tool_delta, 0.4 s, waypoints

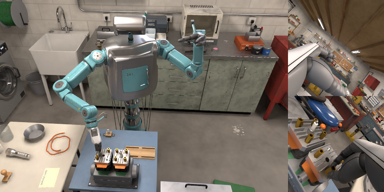R -256 1028 809, 1 100 0, 28 -1 -96, 1, tips 12 34 124, 18 58 125, 7 44 70. L 222 463 1017, -80 -5 -60, -59 27 76, 96, tips 15 12 123, 21 -106 124, 4 -106 125. Base. Camera 2015, 0 62 78, 100 0 0

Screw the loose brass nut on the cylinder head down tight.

R500500500500500502504t505497499i498504500m500500499 L500500500500500500500 B500500500
